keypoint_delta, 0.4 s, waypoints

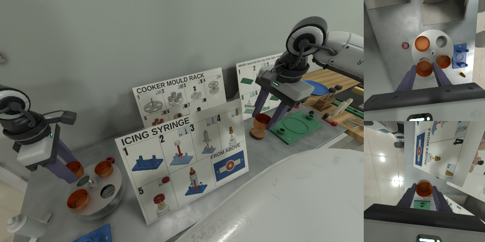R 276 341 365, 7 99 9, -41 -5 91, 54. L -339 423 224, 0 100 0, 45 0 -89, 54. Base. Camera 1361, 0 69 72, 100 0 0

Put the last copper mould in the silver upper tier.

R377479423497496496509503482 L500501500496500508504500492 B500500500
